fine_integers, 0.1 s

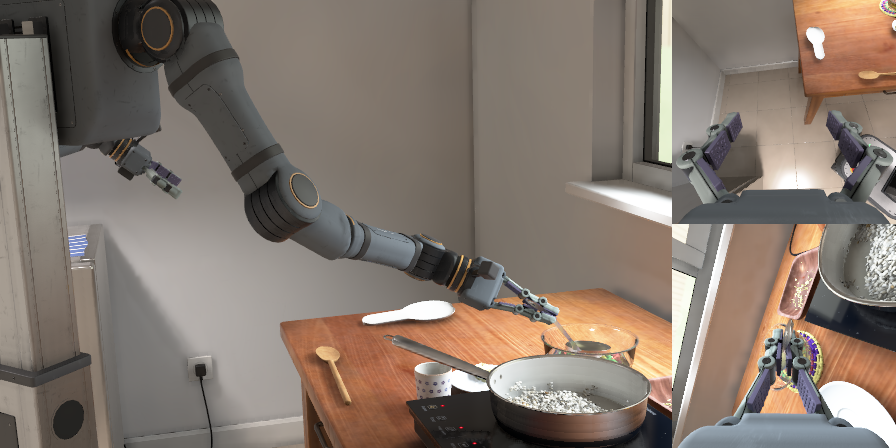R 468 -629 168, 38 -82 -44, -60 14 -79, 2. L 570 282 317, 56 -52 -65, -73 -68 -9, 106. Camera -941 -1147 632, 82 54 -20, 54 -84 -5
46775,-62916,16761,11995,-23396,16477,240,57001,28172,31748,23919,-11019,11619,10600

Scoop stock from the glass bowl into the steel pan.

47082,-62958,17237,12113,-23358,16231,45,56970,28196,31753,23910,-11018,11633,10600
